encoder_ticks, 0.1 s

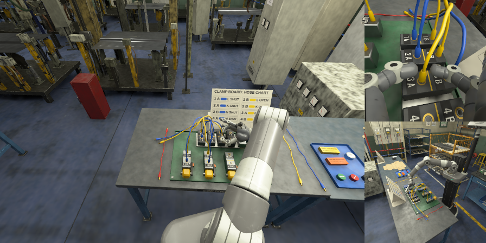R joints 41 72 -10 71 38 105 -95, 624 -262 100, 46 79 -41, 88 -47 8, 19, tips 0 -24 159, 30 107 171, 0 18 160, -30 99 174. Torso joints 893. Base. Head -13 45. Camera 19 139 904, 69 -16 -71, -22 -97 0
2520,2873,1931,2852,2476,3239,970,19,0,-24,159,30,107,171,0,18,160,-30,99,174,893,0,0,2048,1901,2562

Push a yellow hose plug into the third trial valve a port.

2520,2873,1931,2851,2474,3241,970,25,0,-25,158,30,118,162,0,23,160,-30,116,164,893,0,0,2048,1901,2562
